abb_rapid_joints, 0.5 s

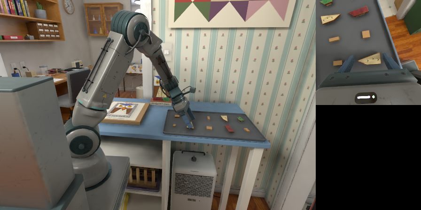R joints 63 25 28 115 117 -47 112, 367 -405 34, -13 -52 -84, -97 25 0, 86. Torso joints 430. Base. Camera -405 -286 421, 93 6 -36, 7 -100 0
MoveAbsJ [63.4,24.8,27.5,115.4,117.4,-46.7,111.8], vmax, fine, tool0;
g_MoveTo 86.3;
Set_torso [430.2];
Set_base [0.0,0.0,0.0];

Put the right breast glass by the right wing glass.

MoveAbsJ [63.0,25.4,27.1,115.6,116.5,-46.3,112.8], vmax, fine, tool0;
Set_base [0.0,-0.1,0.0];
